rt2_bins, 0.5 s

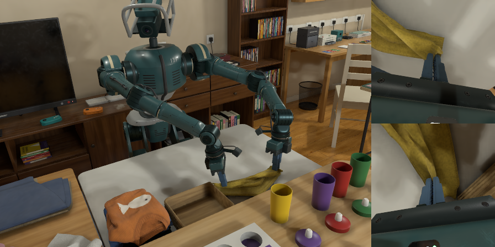R 583 69 784, 12 20 -97, 85 -52 0, 3. L 602 291 800, 4 -9 -99, -38 92 -10, 4. Base. Camera 1445 -393 1496, -85 32 -42, 37 93 -6

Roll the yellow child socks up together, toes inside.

0 126 129 129 128 128 128 243 128 128 130 128 128 128 242 128 128 128
